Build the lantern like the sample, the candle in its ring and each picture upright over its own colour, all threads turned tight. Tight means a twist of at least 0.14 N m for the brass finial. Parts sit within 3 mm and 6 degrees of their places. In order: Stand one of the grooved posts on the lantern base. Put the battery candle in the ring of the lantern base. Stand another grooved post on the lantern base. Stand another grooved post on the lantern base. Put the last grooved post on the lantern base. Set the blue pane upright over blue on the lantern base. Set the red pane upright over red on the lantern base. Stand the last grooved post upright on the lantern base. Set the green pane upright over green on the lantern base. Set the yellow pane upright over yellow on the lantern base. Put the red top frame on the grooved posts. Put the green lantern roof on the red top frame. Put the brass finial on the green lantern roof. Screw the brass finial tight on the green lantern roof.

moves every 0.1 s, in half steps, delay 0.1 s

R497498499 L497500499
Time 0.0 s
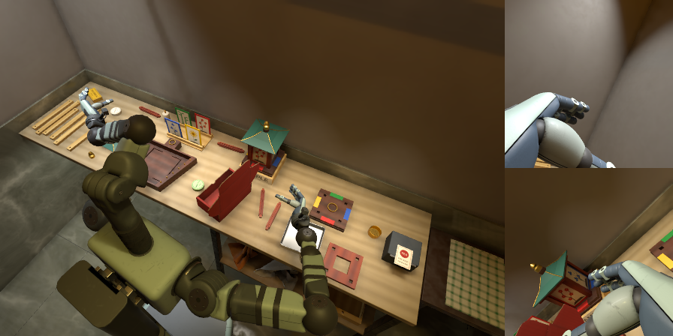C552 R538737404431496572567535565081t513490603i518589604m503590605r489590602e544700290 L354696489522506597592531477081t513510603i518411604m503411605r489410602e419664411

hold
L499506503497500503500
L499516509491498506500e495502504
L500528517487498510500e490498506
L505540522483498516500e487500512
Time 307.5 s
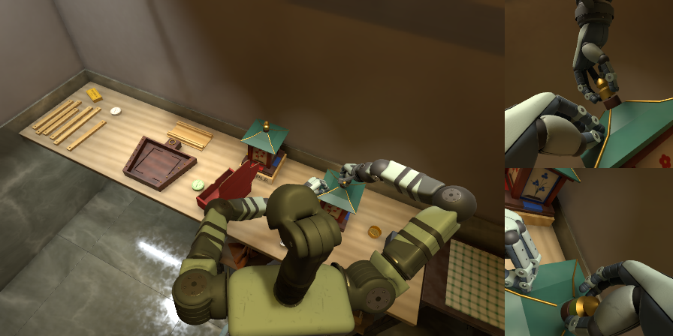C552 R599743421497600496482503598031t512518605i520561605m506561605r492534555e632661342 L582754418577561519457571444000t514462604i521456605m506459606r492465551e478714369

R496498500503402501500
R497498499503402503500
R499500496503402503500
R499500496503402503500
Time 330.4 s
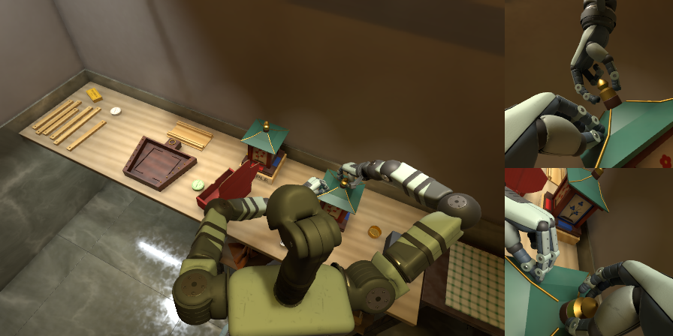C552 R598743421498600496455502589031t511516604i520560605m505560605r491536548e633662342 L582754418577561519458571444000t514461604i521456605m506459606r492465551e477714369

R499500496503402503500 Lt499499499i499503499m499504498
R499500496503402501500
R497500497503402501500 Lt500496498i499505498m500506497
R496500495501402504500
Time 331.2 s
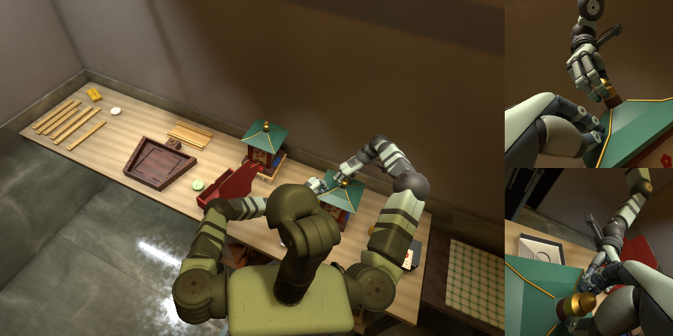C552 R598743421498600497408497460031t512517604i520561605m505561605r491534554e614670365 L582754418577561519458571444000t514462603i520456606m507460606r492465551e477714369

R500498494501404502500t500504500i500495500m500496500r500500501e429552544
R500500494501406502500t500505500
R496498495501438502500i500495500
Rt500501500m500496500
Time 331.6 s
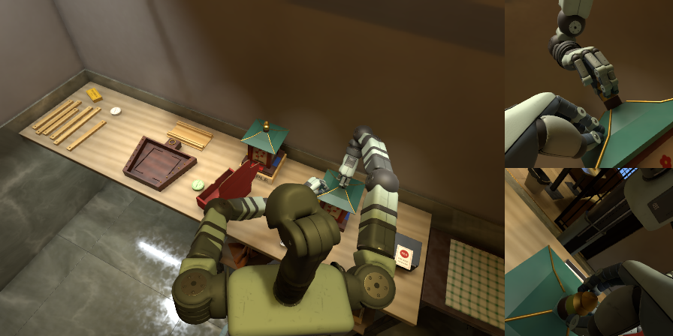C552 R599743421498600497456496410025t512520604i520557605m505558605r491534555e599679374 L582754418577561519458571444000t514462603i520456606m505460606r492465551e478714369

R500498496500528500500t501503499m500499500
R500498496499570498500t501509498i499496499m500498499r500500498
R499498496499590496500t502514496i499494498m500496498 Lt500497500i499504499m500505498
R497498497497594497500t503514496i498493497r500500497 Lt499499500i499503499m500504498
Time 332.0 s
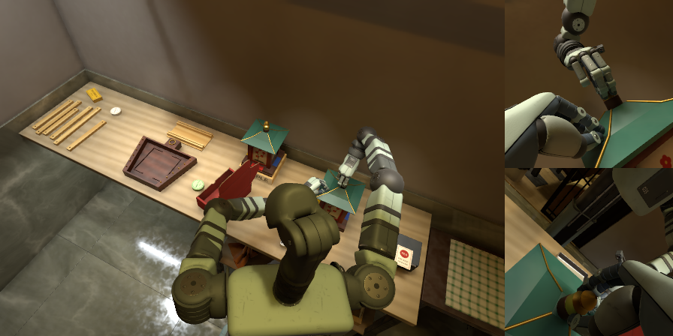C552 R599743421498600497431497427021t511522604i520556606m505555604r491534554e602678372 L582754418577561519458571444000t514462603i520456606m505460606r492465551e478714369

R497496497497596499500t505514497i498492498
R497496497497596499500t506515496i499491497m500496499r500500498 Lt499495498i499505498m499505497
R496496495497594499500i499491498r500500498
R496496495497594497500t508513497m500498500r500500498
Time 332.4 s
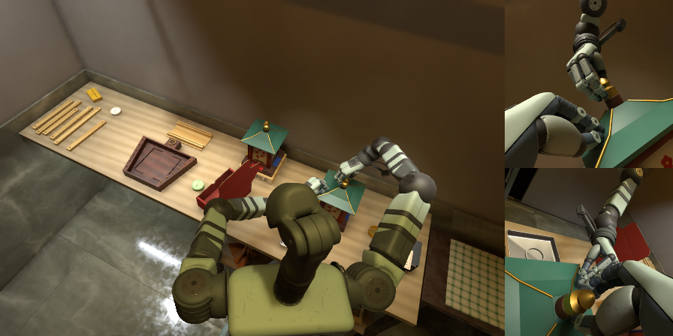C552 R599743422498600497400497491014t508525603i520554605m505550603r491534552e617668362 L582754418577561519458571444000t514462604i520456606m506460605r492465551e477714369

R498496494497594497500t508510497r500500498
R497498497499594498500t507507499i499494499e555498439
R497498497499594498500t503502500i500498500 Lm499504499
R496498495497590499500t499498501i501503501m500499500r500500501
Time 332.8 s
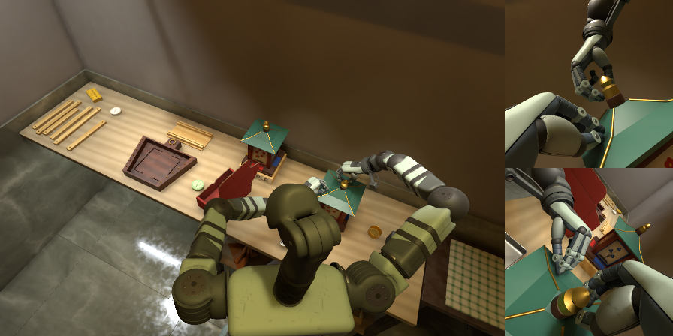C552 R599743422498600497425500566007t509530602i519549604m505549603r491534550e632664345 L582753418577561519458571444000t514463604i520457606m505461604r492465551e477714369

R494498496497562499500t500497500m500500499
Ri500504500
R495498498500504500500t504497501i500503500m500502500 Lt499497499i499503499m500502499
Rt504496501i500504500m500503501 Lt499498499m500502499
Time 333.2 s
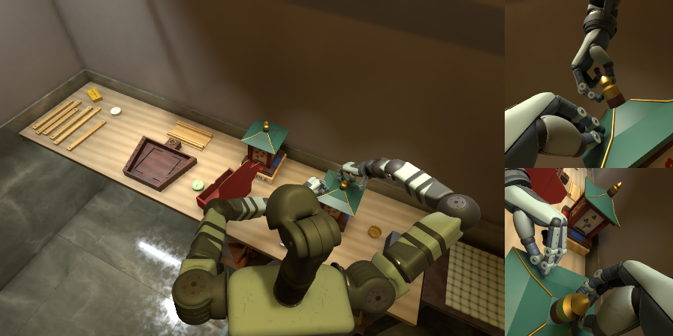C552 R599743422498600497446501584011t504528602i520553605m505549602r491534551e634664342 L582753418577561519458571444000t514462604i520457606m505461605r492465551e477714369

Rt505491501i500507500m500507501r500500501
Rt509487502i500508500m500510502r500500503 Lt500499499i499502499m499502500
Rt511486502m500509502r500500503 Lt500495498i499504498m499504499
Rt513487502m500506502r500500503
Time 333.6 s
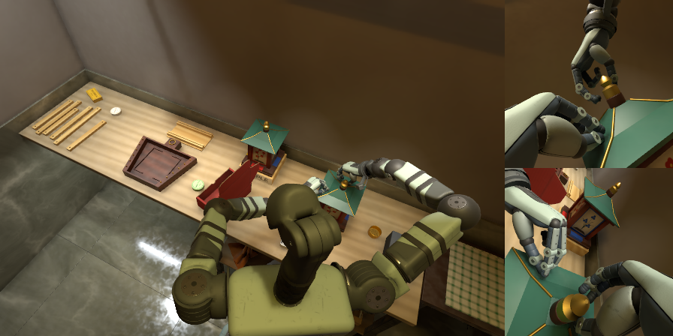C552 R599743421497600497446501584031t508516604i520561605m505559604r491534553e634664342 L581754418577561519458571444000t514463604i520456606m505460606r492465551e477714369

Rt511493501m500504501r500500502
Rt501501500
R499494498t496505500r500500501 Lt500496499
R499486498
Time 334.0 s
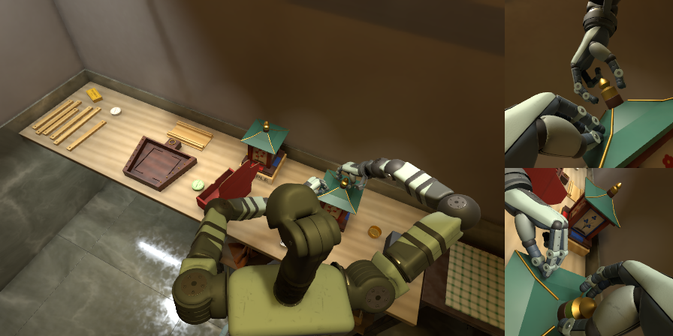C552 R598743421497600497446501584038t517511604i520562605m505562605r491534555e634664342 L582754419577561519458571444000t514462603i521457605m505459607r492465551e478714369

R499478498
R499474498
R499480498i500501500 Lt500498499i499503499m500505497
Lt500499499
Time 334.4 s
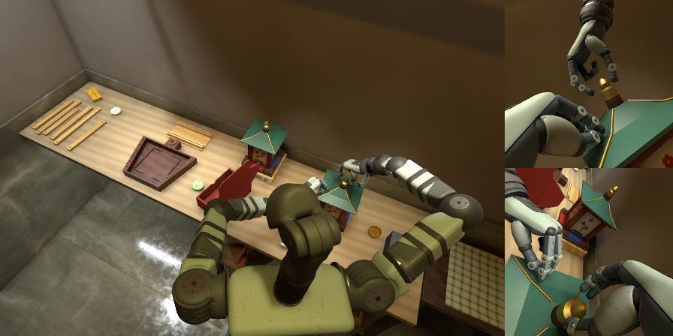C552 R599738422497600497446501584034t513516604i520562605m505563605r491534555e634662341 L582754419577561519458571444000t514462604i521456605m505459607r492465551e478714369

hold
hold
Lt499498500
Lt499499500
Lt499497499
R499498498 Lt500496499i498504499m499506497
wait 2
Lt500496498i499505498
hold
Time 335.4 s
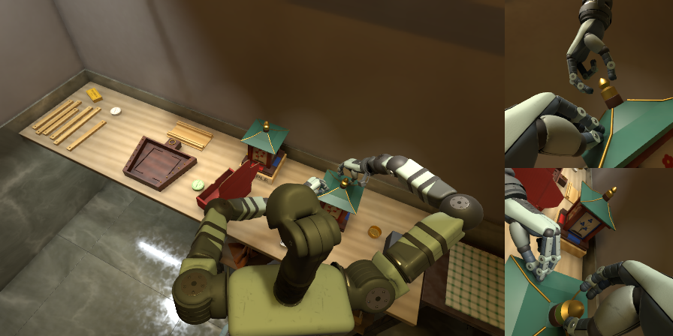C552 R599738422497600497446501584035t513516604i520563605m505563605r491534555e634662341 L582754419577561519458571444000t513461603i520457606m505459606r492465551e478714369

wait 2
R497510497t500502500i500498500m500499500
R497520497t500504500i500499501m500498500 Lt500499500i499503499m500505498
R499522498t500501500m500499500
R499518498t500503500i500499500m500498500
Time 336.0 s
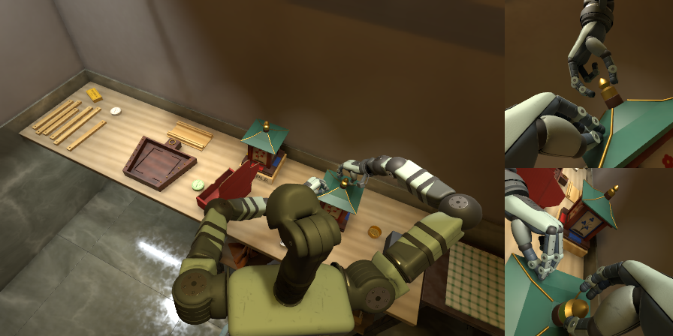C552 R599740422498600497446501584032t513517604i520562605m505562605r491534555e634663341 L582754418577561519458571444000t513462603i520457606m505459606r492465551e478714369

R499512496t500501500m500500501 Lt500496499i498504499m500506497
Rt500501500
Lt500496498
Rm500500499 Li499505498m499506497
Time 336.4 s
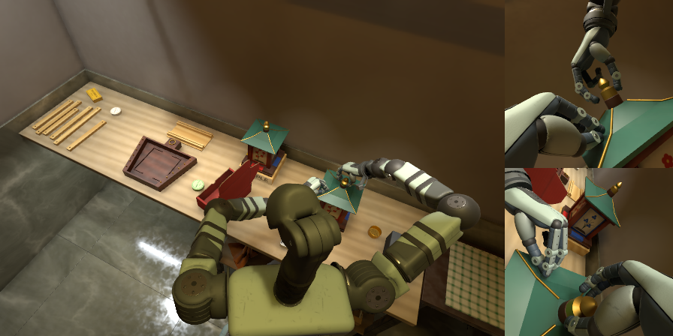C552 R599743421498600497446501584032t513517605i520561605m505561606r491534555e634664342 L582754419577561519458571444000t514462604i520456606m506459606r492465551e478714369

Ri500499500m500497499
Ri500496500m500494499
Rm500495500
Ri500496500m500496500
Rt500503500i500501500m500501500
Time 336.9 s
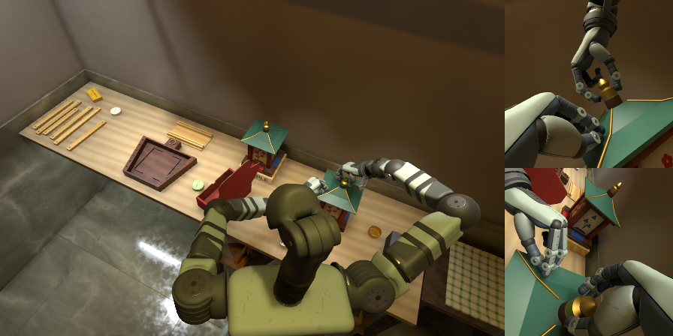C552 R599743422497600497446501584027t512517605i520557605m505556605r491534555e634664342 L582754418577561519458571444000t514462603i520457606m505459606r492465551e478714369

Rt501509498i500499499m500499499r500500499
Rt501515497i499496499m500496498r500500497
Rt502518496i499493499m500494498 Lt499499500i499503499m500504498
Ri499495499
Rt502516496i500495499m500492498r500500498
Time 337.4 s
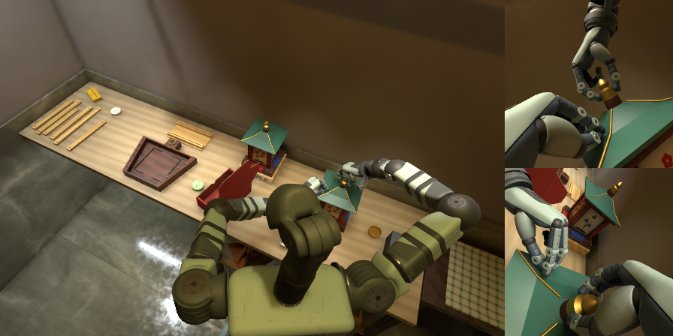C552 R599743421498600497446501584021t512521604i519554604m505555604r491534553e634664342 L582754419577561519458571444000t513462603i520457606m505459606r492465551e477714369

R497498499500508500500r500500498 Lt500495498i499504498m499506497
R498498501499546498500r500500498
R497498499497586497500i499495499r500500498e489488509
R497498499497602497500r500501498
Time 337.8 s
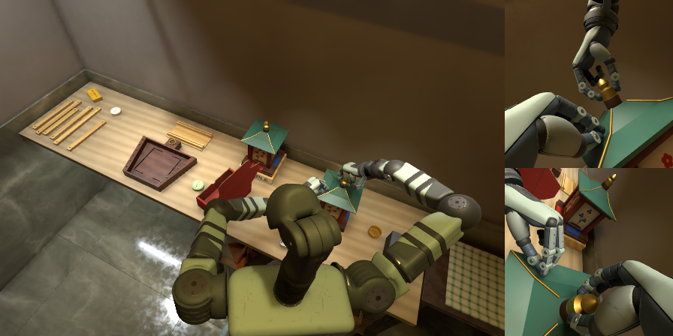C552 R599743421498600497459502591020t511521604i520553604m506554605r491534551e634663342 L582754419577561519458571444000t514462603i520456605m506459606r492465551e477714369

R496498500499606496500t504512497i499497499m499495498r500500499
R496498500499608496500t503504499i500499499m500498499
R496498501499600496500t504499500i500501500m500499500r500499501
R499498498501562497500t502499500m500499499r500500501 Lm499506497
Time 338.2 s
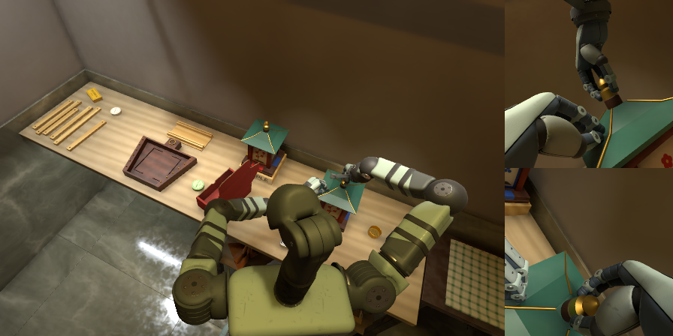C552 R599743421497600496544505589020t508521604i520552604m506556605r491534549e617655355 L582754418577561519458571444000t514462603i521456605m506459606r492465551e478714369

R500498496502516499500t502499500i500503500m500500499
R502498495500460500500 Lt499499500i499503499m499505498
R503498497501418502500t500497500i500504500m500502500e579524444
R501498497503400503500t500497500m500502500
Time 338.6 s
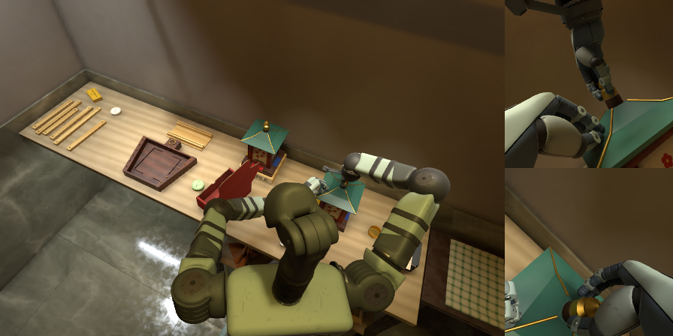C552 R599743422498600497548504588024t510519604i520555604m506557605r491534550e618655354 L581754418577561519458571444000t514462603i521456605m506459606r492465551e478714369

R497498499503396503500 Lt500496499i498504499m499506497
R496498500503396503500t501500500i500503500m499503500r500500502 Lt500495498
R496498500503396503500t502500501i500503501r500500503
R497498499505396502500 Li499505498
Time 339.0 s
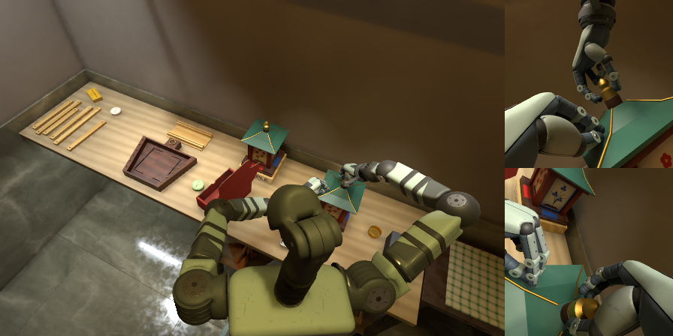C552 R599743421497600496464503593030t511516604i520558604m506560605r491534551e633663342 L582754418577561519458571444000t514462604i520456606m506459607r492465551e477714369

R497498499505396502500t501501500
R499500496503396501500t501502500
R498500494503396501500i500499500m500499500r500500503
R496500495501396504500i500495500m500496501
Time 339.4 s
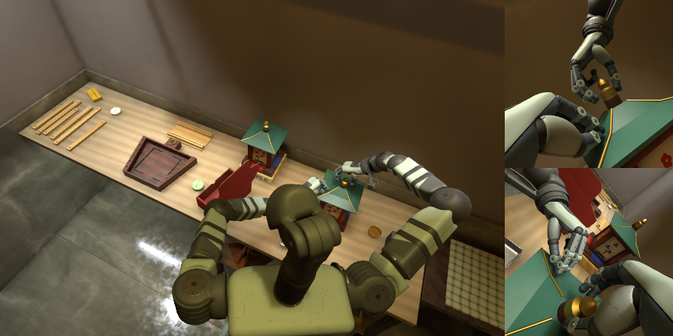C552 R599743422498600497412500548032t513516605i520560605m505561605r491534553e629664349 L582754418577561519458571444000t514462603i520456606m506459606r492465551e477714369

R496500495501404502500t500501500r500500502
R496498495501440502500i500495500m500496500 Lt499499500i499503499m499504498
R498498494500486500500t500505499i500500499m500500499
R500498496499542498500t500510498i500499499m500498498r500500498
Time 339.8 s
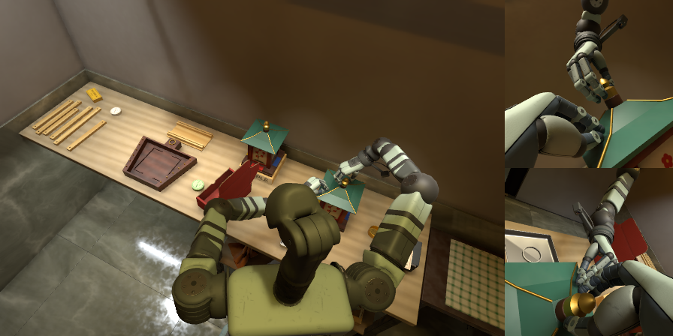C552 R598743422498600497401497485027t513517605i520556605m505557606r491534556e617668362 L581754419577561519458571444000t514462604i520456606m506459606r492465551e477714369

R501496497497586499500t501516496i499496498m500496498 Lt500495498i499505498m499506497
R499496496497602499500t502518496i499494499m500494498r500500497e567492432
R497496497497604497500
R493496499497604497500t505515496i499494499m500496499r500500498
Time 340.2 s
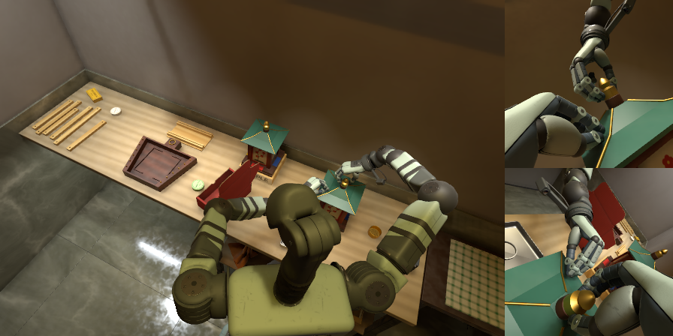C552 R599743422498600497407499536019t510522604i520554604m505553603r491534554e627665351 L582754418577561519458571444000t514462604i521457606m505460605r492465551e477714369

R491496499497604499500i499493498r500500498
R493496499497604499500t509513497i499492498r500500498
R494498496497604497500t509511497i499494498r500500498
R494498496499604496500t509507499i499495499m500501501r500500498e466474529
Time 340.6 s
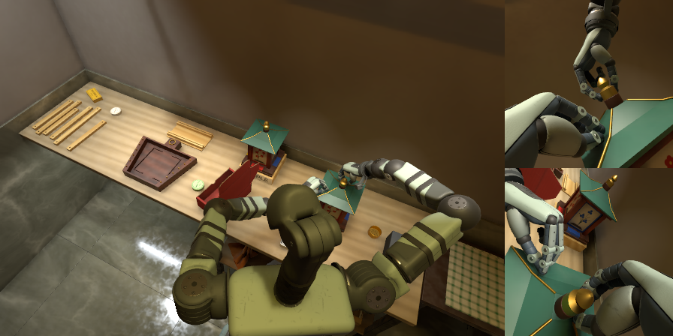C552 R599743422498600496459502591011t507527602i519552604m505550602r491534551e634664342 L581753419577561519458571444000t514462604i521457605m505462605r492465551e477714369

R492498497499604496500t508503500i499497499
R491500499497604499500t502498501i501500500m500501500r500500501 Lt499496498m500502499
R491500499499598498500t499495501i501502500m500500499
R491500499501562497500i501503500
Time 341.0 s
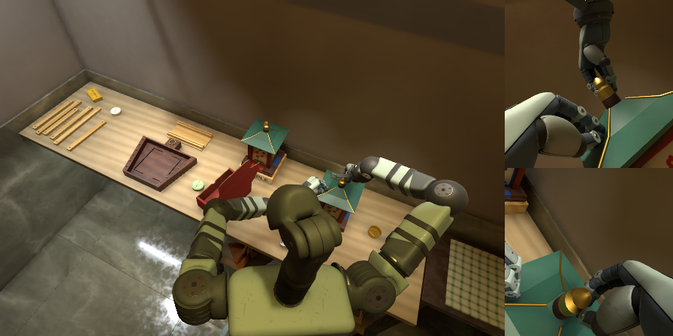C552 R600743421497600496537504593005t507533601i519550604m505550603r491534549e622657351 L581753419577561520458571444000t514462603i521457605m505462604r492465551e477714369

R493500499500514500500t501494502m500501500 Lt499496499
R497500497501460502500i500503500m500502500 Lm499503499
R499498496503418501500t504492502i500504501m500504501e578526447
R500498496503400501500t504492501i500504501m500504501
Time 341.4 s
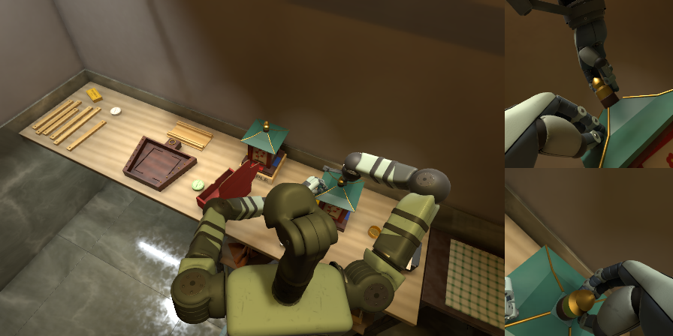C552 R599743422498600497548504588012t503528602i520554604m505551602r491534551e619656353 L581754419577561519458571444000t514461603i521456606m506460605r492465551e477714369

R499498498503396503500t504493500i500503500m500503500
R496498500503396503500i500502500
R496498500503396501500t501499500m500502500r500500501
R496498500504396500500t502499501i500502501m500504502r500500502
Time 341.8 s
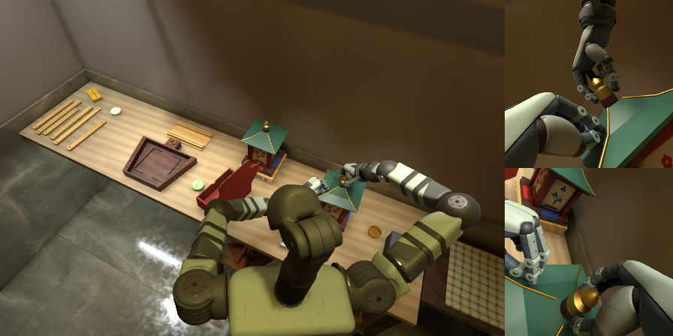C552 R599743421497600496473503596024t508520603i520558604m505555603r491534551e633663342 L582754418577561519458571444000t514461603i521456606m505459606r492465551e478714369

R497500497503396503500t503499501m500504502r500500503
R498500494503396503500
R498500494503396503500t503501501i500499500m500500501r500500503
R498498494501396504500t502504501i500495500m500497501
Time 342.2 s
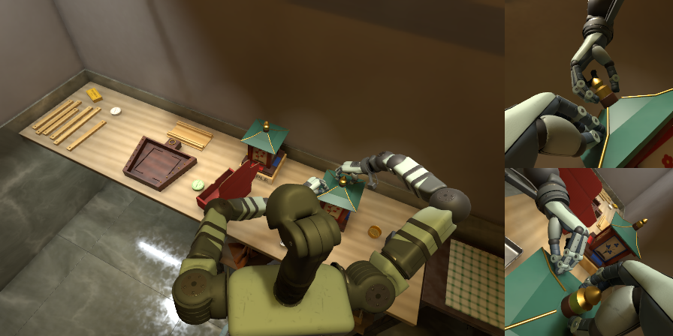C552 R599743422498600497412500548028t510519604i520560605m505559604r491534554e629665349 L582754418577561519458571444000t514461603i521456606m505459606r492465551e477714369

R498500494501404502500i500497500m500496501
R498500494501442502500t501504500i500499500m500501500
R498498494500488500500t501503499i499498499m500499499
R500496494499540498500t501509498i499495499m500496498r500500498
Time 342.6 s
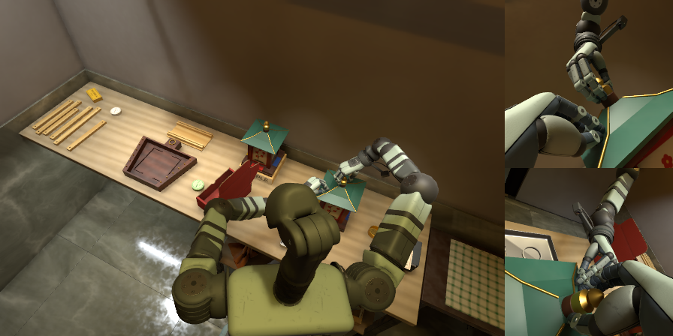C552 R598743422498600497401497485023t512522605i520558606m505557606r491534555e617668362 L582754419577561519458571444000t514461603i521456606m505459606r492465551e478714369

R500496496497582499500t501510497
R501496497497600499500i500495499r500500497e566494434
R500496500499602496500t502508498m500494498
R498498501499600496500t502502500i500499500m500497499r500500501
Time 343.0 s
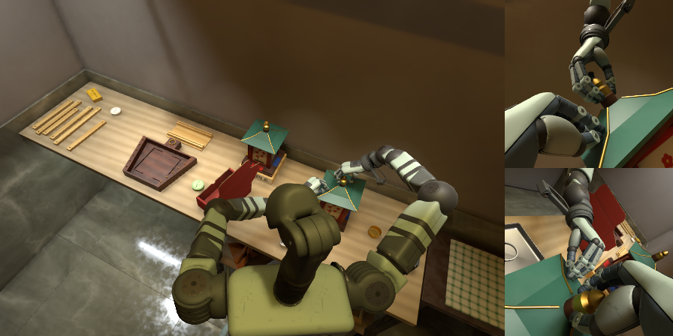C552 R599743421497600497410499544020t510525603i520555605m506559606r491534553e630665347 L582754418577561519458571444000t514461603i521456606m505459606r492465551e478714369

R497498503499594498500t502499500i499502500m500498499
R499498503499558498500t502499500m500501500
R500498500500520500500t502499500i499502500
Rt501499500m500501500
